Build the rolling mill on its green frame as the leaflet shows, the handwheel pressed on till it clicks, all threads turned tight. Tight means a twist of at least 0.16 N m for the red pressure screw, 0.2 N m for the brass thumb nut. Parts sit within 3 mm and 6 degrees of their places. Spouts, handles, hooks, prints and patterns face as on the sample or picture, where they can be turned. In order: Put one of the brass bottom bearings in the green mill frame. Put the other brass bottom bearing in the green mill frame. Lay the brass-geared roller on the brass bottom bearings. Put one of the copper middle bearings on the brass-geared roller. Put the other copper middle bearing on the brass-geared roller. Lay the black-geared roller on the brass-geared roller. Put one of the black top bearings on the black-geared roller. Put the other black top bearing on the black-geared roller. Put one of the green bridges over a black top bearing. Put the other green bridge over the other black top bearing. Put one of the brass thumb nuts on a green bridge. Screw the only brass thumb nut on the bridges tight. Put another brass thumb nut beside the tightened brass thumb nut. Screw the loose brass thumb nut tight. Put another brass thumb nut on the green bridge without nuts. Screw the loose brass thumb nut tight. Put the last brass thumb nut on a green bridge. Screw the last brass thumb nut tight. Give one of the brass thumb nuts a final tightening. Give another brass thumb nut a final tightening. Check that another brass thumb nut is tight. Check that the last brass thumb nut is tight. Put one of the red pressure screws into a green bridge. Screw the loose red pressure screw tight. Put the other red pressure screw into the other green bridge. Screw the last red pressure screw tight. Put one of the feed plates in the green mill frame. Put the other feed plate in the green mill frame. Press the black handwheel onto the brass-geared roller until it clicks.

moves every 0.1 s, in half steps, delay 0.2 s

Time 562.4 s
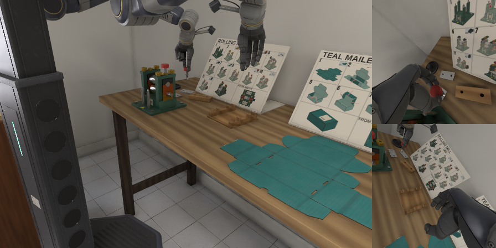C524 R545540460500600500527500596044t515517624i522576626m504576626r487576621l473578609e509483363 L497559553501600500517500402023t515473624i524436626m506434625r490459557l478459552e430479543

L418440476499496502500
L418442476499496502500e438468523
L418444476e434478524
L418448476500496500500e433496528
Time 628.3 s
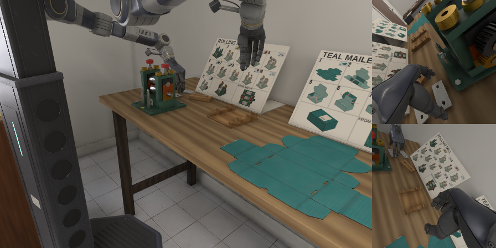C524 R545540460500600500527500596044t515517624i522576626m504576626r487576621l473578609e509483363 L484591566500600500436500577090t515506625i523401626m506401626r490460566l479461560e405517555

hold
L496512499
L496526499502500499500
L498532499
L498530501
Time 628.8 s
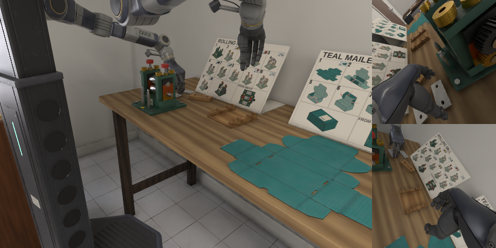C524 R545540460500600500527500596044t515517624i522576626m504576626r487576621l473578609e509483363 L484594566500600500436500577090t515506625i523401626m506401626r490460566l479461560e406518555

L496518499
hold
L498498501
Le506494500
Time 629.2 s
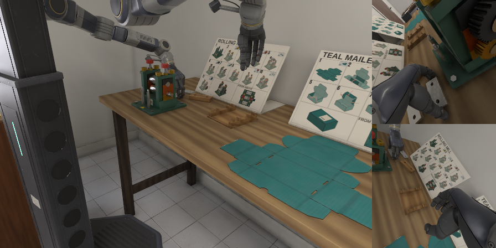C524 R545540460500600500527500596044t515517624i522576626m504576626r487576621l473578609e509483363 L484598566500600501436500577090t515506625i523401626m506401626r490460566l479461560e407521554

hold
L498498499
hold
Lt500497500i500503500m500503500
